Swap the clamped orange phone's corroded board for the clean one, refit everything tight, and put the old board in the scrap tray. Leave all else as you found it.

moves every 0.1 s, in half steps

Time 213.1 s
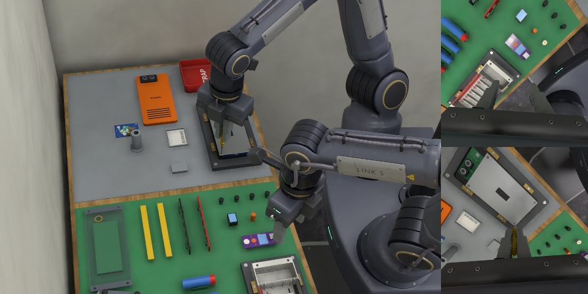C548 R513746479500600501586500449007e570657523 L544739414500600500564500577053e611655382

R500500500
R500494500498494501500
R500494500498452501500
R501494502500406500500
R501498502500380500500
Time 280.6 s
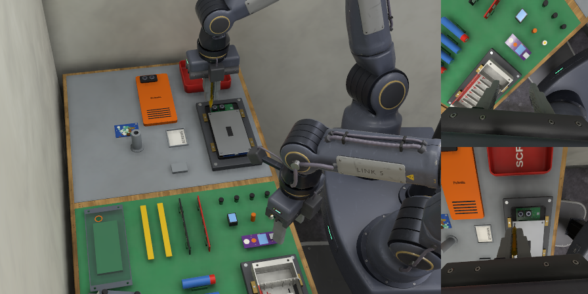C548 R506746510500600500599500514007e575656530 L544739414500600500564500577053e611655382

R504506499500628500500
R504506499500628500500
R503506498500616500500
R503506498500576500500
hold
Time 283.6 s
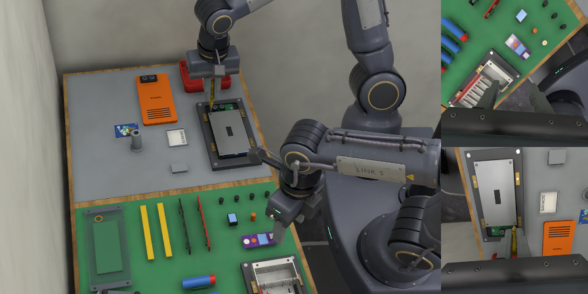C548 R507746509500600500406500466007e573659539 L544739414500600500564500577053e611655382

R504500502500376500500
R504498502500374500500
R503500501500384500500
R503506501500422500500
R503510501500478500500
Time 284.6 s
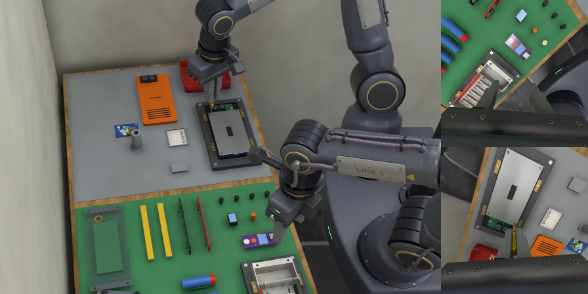C548 R507746509500600500417500444007e573660540 L544739414500600500564500577053e611655382

R500506500500630500500
R498506501501630502500
R498506501500626500500
R499506503500626500500
R499506503500628500500
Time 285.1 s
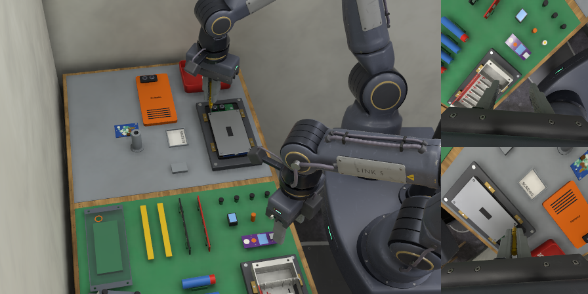C548 R506746508500600500414500551007e573658536 L544739414500600500564500577053e611655382

R501506504500628500500
R502506503500628500500
R502506503502628499500
R502506503502630499500
R504506502502630499500
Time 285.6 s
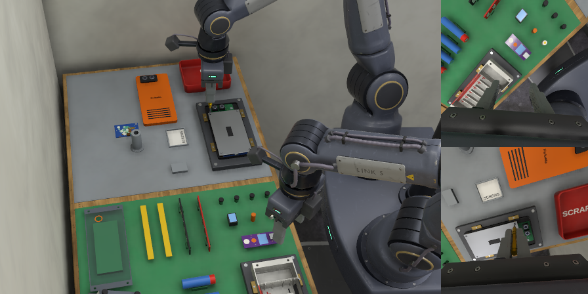C548 R506746509500600500508500600007e574657533 L544739414500600500564500577053e611655382

R505506504500628500500
R505506504500626500500
R506506501499626498500e500500493
R506506501499630498500
R506506501499628498500
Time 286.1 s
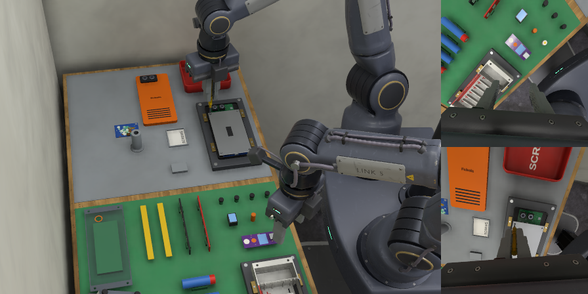C548 R506746509500600500594500535007e575656530 L544739414500600500564500577053e611655382

R507506500500628500500
R506506498500628500500
R506506498499628498500
R503506498499620498500
R503506498499576498500
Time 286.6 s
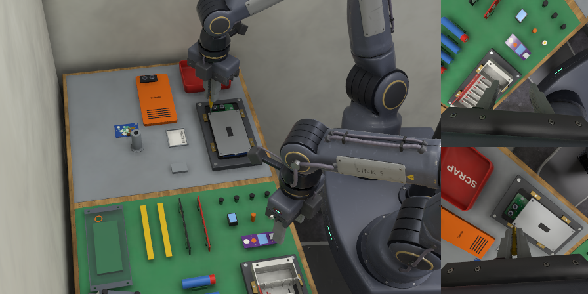C548 R507746509500600500574500433007e576655527 L544739414500600500564500577053e611655382

R503506498500532500500
hold
hold
R503506501497502499500
hold
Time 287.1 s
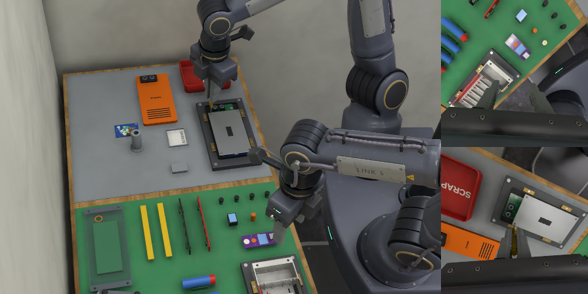C548 R507746509500600501564500424007e576655526 L544739414500600500564500577053e611655382

hold
hold
hold
hold
R502506499
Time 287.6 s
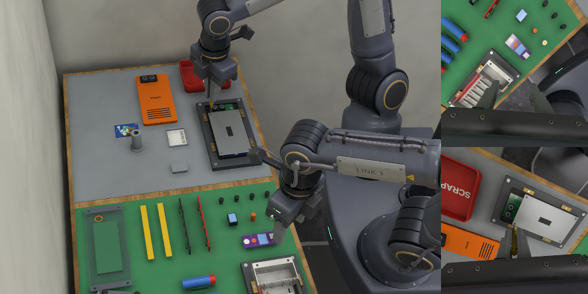C548 R507746509500600500564500423007e576655526 L544739414500600500564500577053e611655382

hold
hold
R502502499
R502496499500500500500
R502494499500466500500
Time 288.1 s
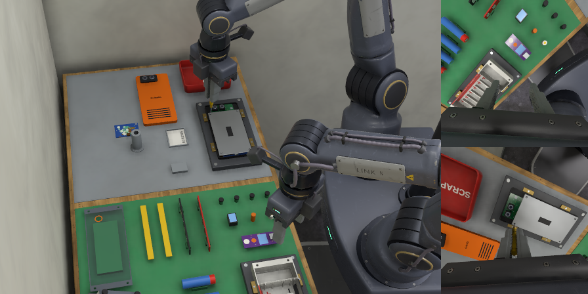C548 R507746509500600500566500425007e576655526 L544739414500600500564500577053e611656382

R500494500500418500500
R501496502498388501500
R501498502498376501500
R501500502500376500500
R500500500500376500500
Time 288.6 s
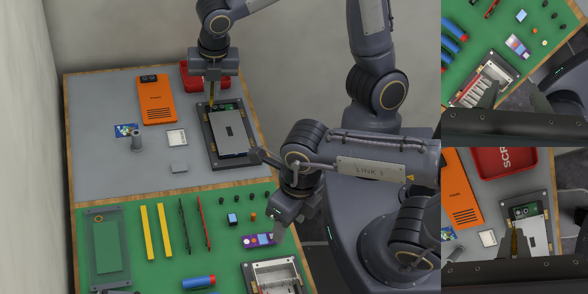C548 R507746509500600500598500518007e576656529 L544739414500600500564500577053e611656382

R499498498500374500500
R500498500500376500500
R502498499500374500500
R502498499500374500500
R501498497500378500500
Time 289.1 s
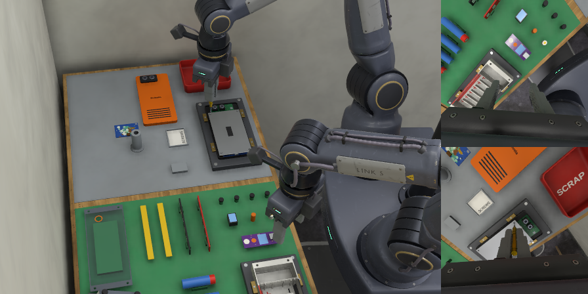C548 R506746509500600500527500596007e575657533 L544739414500600500564500577053e611655382

R501500497500374500500
R502500499500376500500
R503498501500374500500
R503498498500376500500
R503498498500374500500
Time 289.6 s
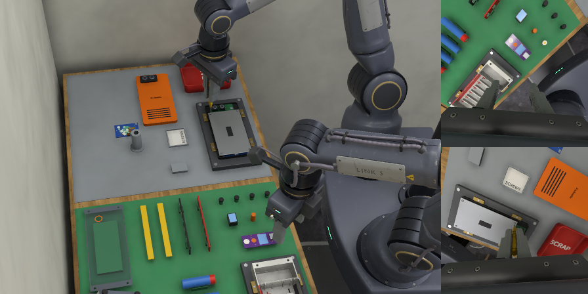C548 R506746509500600500433500574007e574658536 L544739414500600500564500577053e611655382

R504500499500376500500
R503500501500376500500
R503498501500376500500
R503498501500374500500
R503498501500374500500
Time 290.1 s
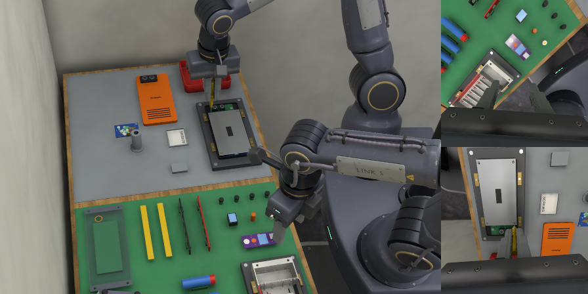C548 R507746509500600500408500462007e573659539 L544739414500600500564500577053e611655382

R503500501500374500500
R503500501500376500500
R503500501500378500500
R503502501498412501500
R503508501498460501500
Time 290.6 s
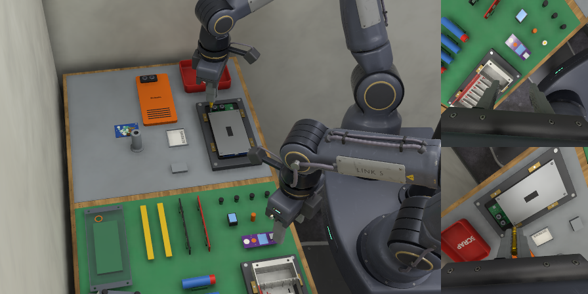C548 R507746509500600500477500403007e573661542 L544739414500600500564500577053e611655382

R503508501500526500500
R502506499500582500500
R502506499500618500500
R502506499500628500500
R502506499499626498500
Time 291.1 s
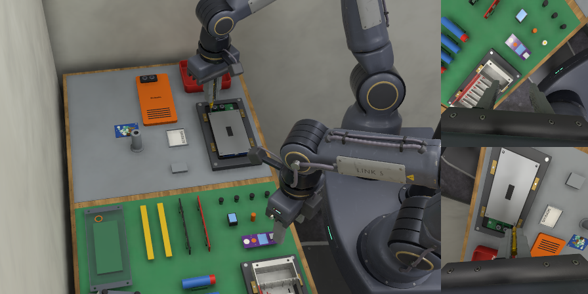C548 R507746509499600500414500449007e573660540 L544739414500600500564500577053e611655382

R500506500499626498500
R500506500500628500500
R500506500500628500500
R500506500500628500500
R500506500500628500500
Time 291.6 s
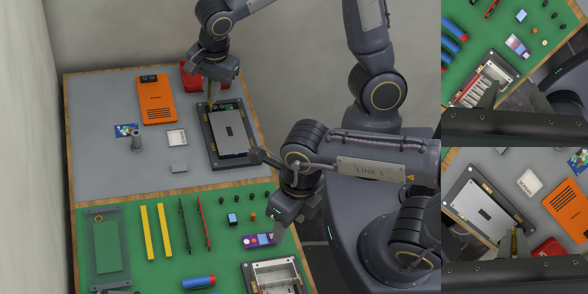C548 R506746509500600500416500555007e573659536 L544739414500600500564500577053e611655382

R501506502500626500500
R501506502500630500500
R501506502500628500500
R502506503500628500500
R502506503498626501500
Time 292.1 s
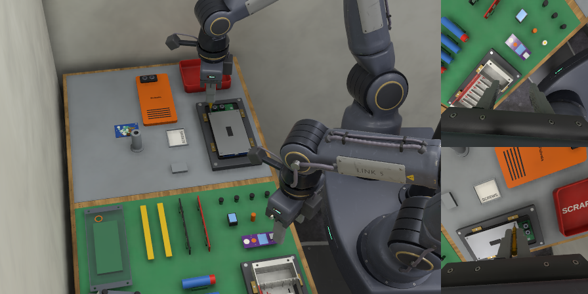C548 R506746509500600500513500599007e574657533 L544739414500600500564500577053e611655382

R502506503500626500500
R504506502500630500500
R504506502500628500500
R504506502500628500500
R504506502500626500500
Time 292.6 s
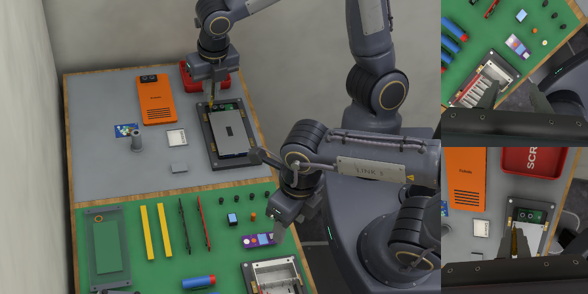C548 R506746509500600500595500532007e575656530 L544739414500600500564500577053e611655382

R506506501500630500500
R506506501500630500500
R504506499499630498500
R504506499499624498500
R504506499500594500500
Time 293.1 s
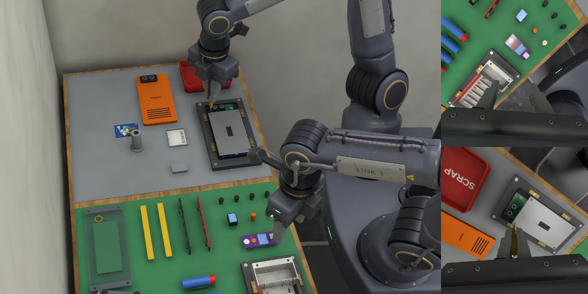C548 R507747509500600500571500430007e576655526 L544739414500600500564500577053e611655382

R504506499500542500500
R503506501500512500500
hold
hold
hold
R503500501
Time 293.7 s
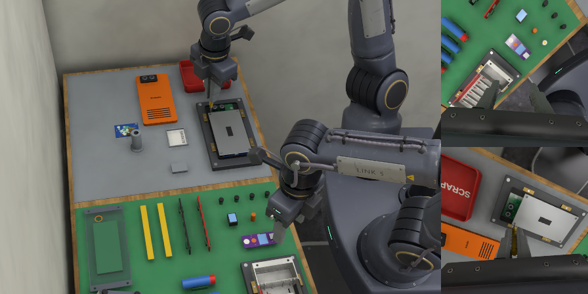C548 R507747509500600500564500423007e576655525 L544739414500600500564500577053e611655382

R503494501500494500500
R503494501500452500500
R500494500500406500500
R500498500500382500500
R501498502500376500500
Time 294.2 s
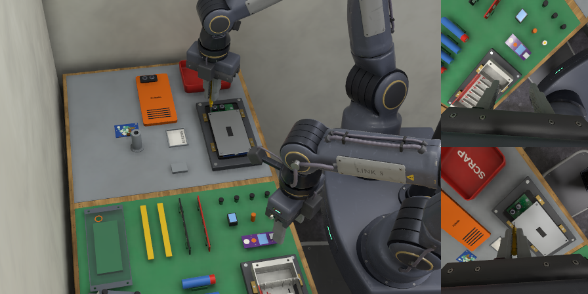C548 R507746509500600500595500468007e576655527 L544739414500600500564500577053e611656382

R501498502500374500500
R500498500500374500500
R499500498500376500500
R500500500500376500500
R500498500500374500500
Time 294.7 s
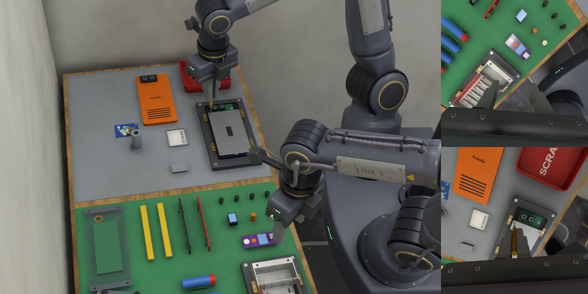C548 R506746509500600500577500563007e575656531 L544739414500600500564500577053e611656382

R502498499500376500500
R501498497500374500500
R502500499500376500500
R502498499500374500500
R503498498500374500500
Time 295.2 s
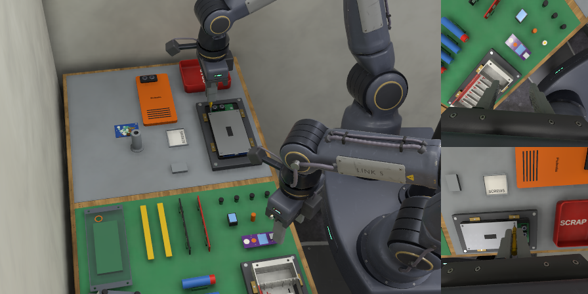C548 R506746509500600500465500594007e574658534 L544739414500600500564500577053e611655382

R503498498500376500500
R503500498500374500500
R503500501500378500500
R503500501500376500500
R504498499498376501500
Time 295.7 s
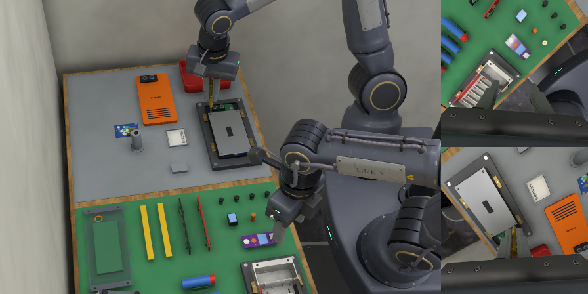C548 R506746509500600500400500510007e574659537 L544739414500600500564500577053e611655382

R504498499498376501500
R503498501500376500500
R503500501500374500500
R503500501500376500500
R504500502500382500500
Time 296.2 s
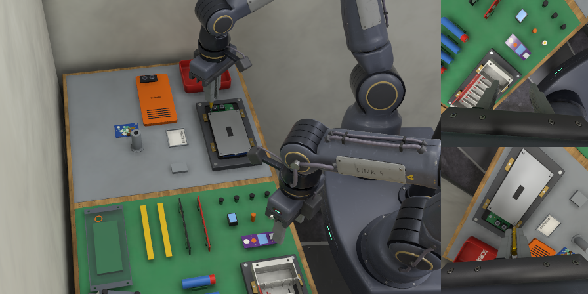C548 R507746509500600500447500415007e573660540 L544739414500600500564500577053e611655382

R503504501500424500500
R501510502500478500500
R502508499500544500500
R502506499500596500500
R500506500500622500500
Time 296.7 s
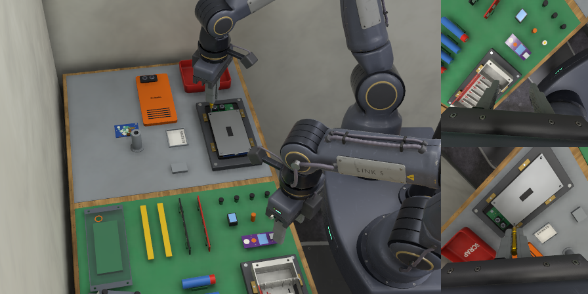C548 R507747509500600500449500414007e573660540 L544739414500600500564500577053e611655382

R500506500500630500500
R500506500500628500500
R500506500500628500500
R501506502500630500500
R501506502500628500500
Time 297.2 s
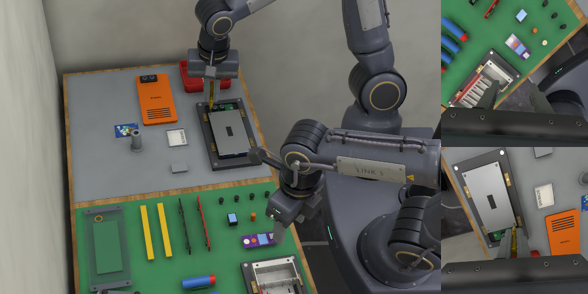C548 R506747508500600499400500509007e574659537 L544739414500600500564500577053e611655382

R501506502502628499500
R501506502502628499500
R502506503500626500500
R502506503500628500500
R504506502499628498500
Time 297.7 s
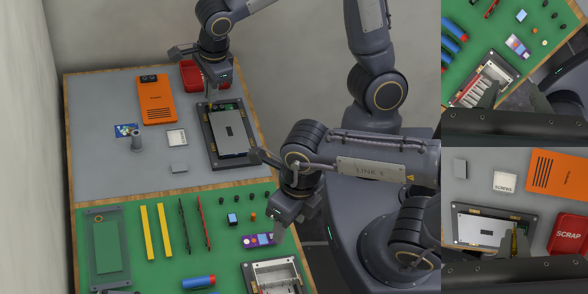C548 R506747509499600500465499594007e574658534 L544739414500600500564500577053e611655382

R504506502499626498500
R504506502500628500500
R504506502500630500500
R504506502499626498500
R504506502499628498500
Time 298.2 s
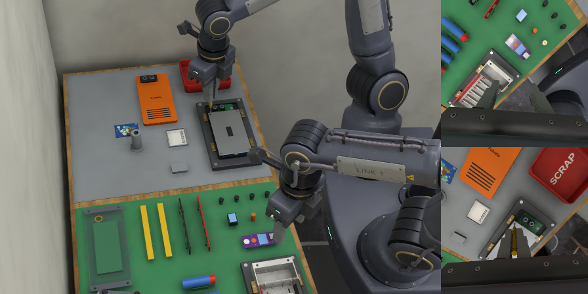C548 R506747509500600500569500572007e575656530 L544739414500600500564500577053e611655382

R506506501500626500500
R506506501500628500500
R506506501500630500500
R504506499499628498500
R504506499499626498500
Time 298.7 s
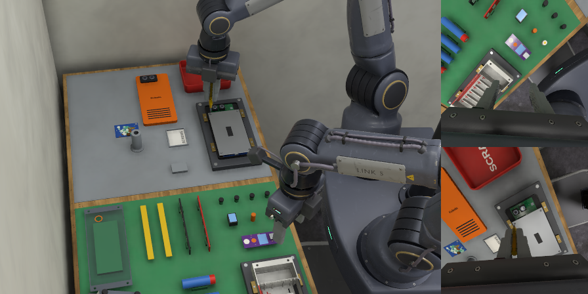C548 R507747509500600500595500470007e576655527 L544739414500600500564500577053e611655382

R504506499500620500500
R504506499500578500500
R504506499500534500500
hold
hold
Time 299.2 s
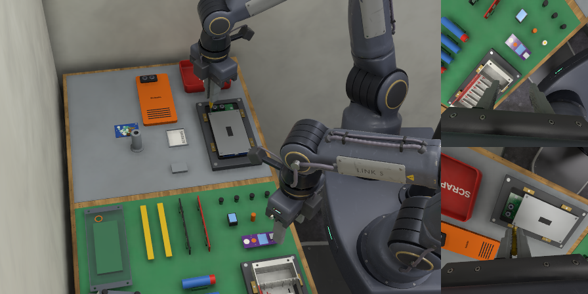C548 R507747509499600500564500424007e576655524 L544739414500600500564500577053e611655382

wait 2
R503500501
R503492501
R499478498499498498500
R491468494500486500500
R471466481500454500500
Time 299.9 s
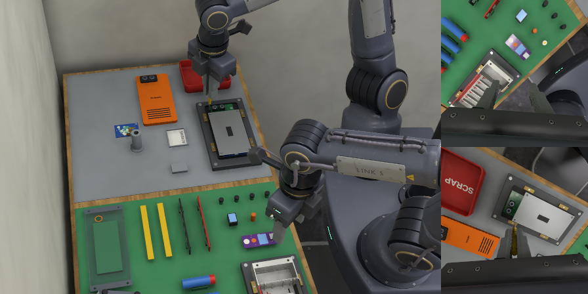C548 R505742508500600500570500429007e577655525 L544739414500600500564500577053e611656382

R448468469500422500500
R432476463500400500500
R427484462500392500500
R422488458500386500500e425532485
R425490459500388500500e426538487
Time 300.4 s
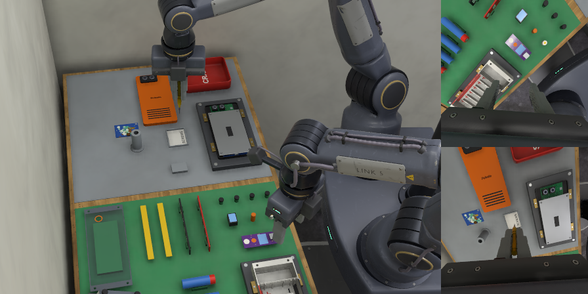C548 R487737498501600500599499513007e562660520 L544739414500600500564500577053e611655382

R425494459498386501500
R425496459498384501500
R427496459498390501500
R432498463501400502500
R451500473501424502500
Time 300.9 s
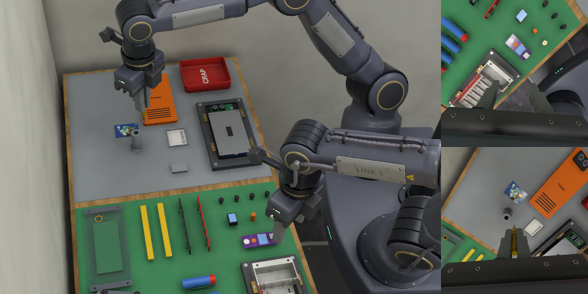C548 R468736488500600501547499588007e543673514 L544739414500600500564500577053e611655381

R466500482498446501500
R484498491498472501500
hold
hold
hold
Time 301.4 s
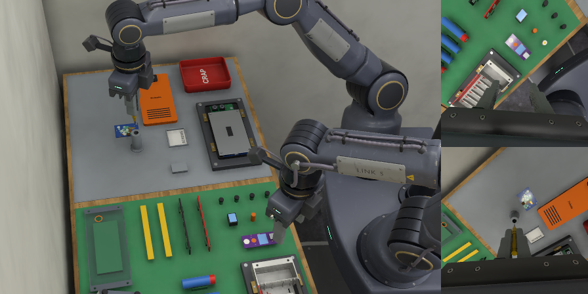C548 R464737487500600500531500595007e539678512 L544739414500600500564500577053e611655381

R501506502
R501516502
R503524501
R503526501
R503528501
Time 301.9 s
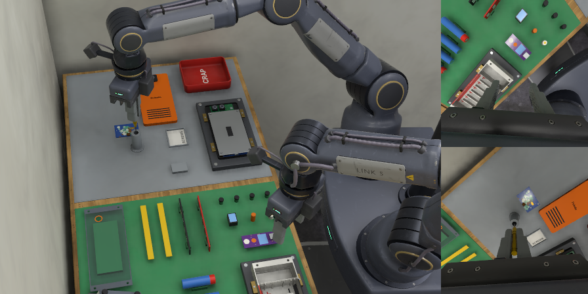C548 R464742487500600500531500595007e539678512 L544739414500600500564500577053e611655381

R501530502
R503530501
R503528501
R503526501
R501524502
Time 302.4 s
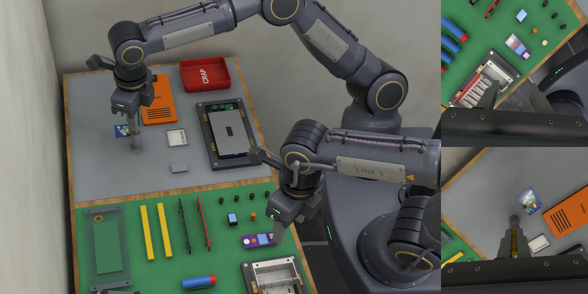C548 R465750487500600500531500595007e538679513 L544739414500600500564500577053e611655381

R501520502
R500514500
hold
hold
hold
R501500502500498500523
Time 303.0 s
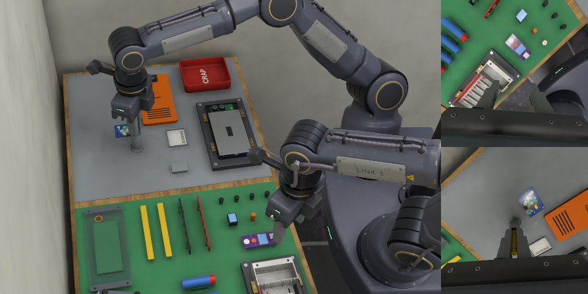C548 R464752487500600500531500595007e537680513 L544739414500600500564500577053e611655381

hold
hold
hold
hold
hold
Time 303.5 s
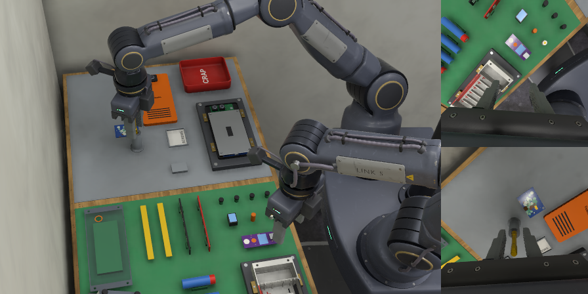C548 R464753487500600500530500595030e537680513 L544739414500600500564500577053e611655382

R503488501
R503472501
R502450499
R502428499
R503422505500506500500
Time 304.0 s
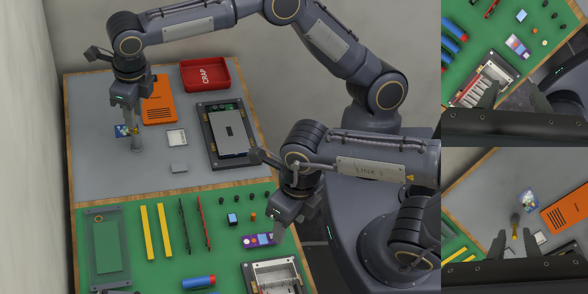C548 R464741487500600500530500595030e538678512 L544739414500600500564500577053e611655381

R506436516500512500500
R509464539500528500540
R514494565500548500540
R518516589500564500540
R522534598500572500540
